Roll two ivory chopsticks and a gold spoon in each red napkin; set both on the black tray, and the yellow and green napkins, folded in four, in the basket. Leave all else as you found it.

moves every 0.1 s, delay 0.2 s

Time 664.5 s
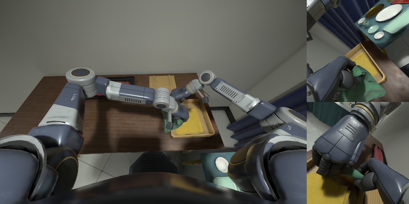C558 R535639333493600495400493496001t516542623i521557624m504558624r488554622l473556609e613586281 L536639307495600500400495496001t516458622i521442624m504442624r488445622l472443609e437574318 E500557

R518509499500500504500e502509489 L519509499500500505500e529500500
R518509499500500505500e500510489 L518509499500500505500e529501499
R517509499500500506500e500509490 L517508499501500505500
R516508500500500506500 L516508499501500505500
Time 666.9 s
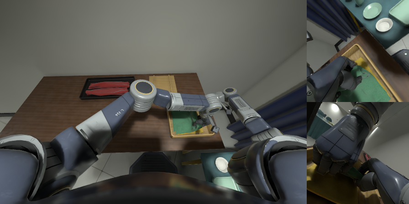C558 R564655333453588494412453496001t516542623i521557624m504558624r488554622l473556609e610601269 L565655307455589500411455496001t516458622i521442624m504442624r488445622l472443609e490577305 E500557

R504504499500500503500 L505505500500500502500
R504504499 L504504499500500502500
R502503499500500501500 L502503499
R500501499 L500501499501500501500
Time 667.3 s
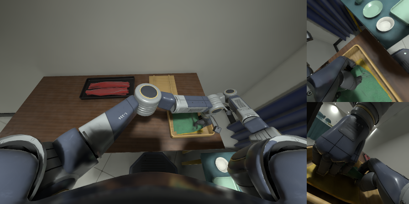C558 R566657333450586494414450496001t516542623i521557624m504558624r488554622l473556609e609602270 L567657307452588499412452496001t516458622i521442624m504442624r488445622l472443609e494578301 E500557

R499500499
L498499499500500500500
hold
hold
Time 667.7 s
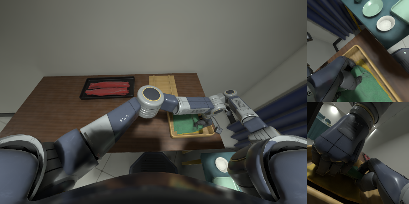C558 R567658333450586494414449496001t516542623i521557624m504558624r488554622l473556609e609602270 L568658307451587500413451496001t516458622i521442624m504442624r488445622l472443609e496578299 E500557

L499499499
hold
R498498499 L498499499
hold
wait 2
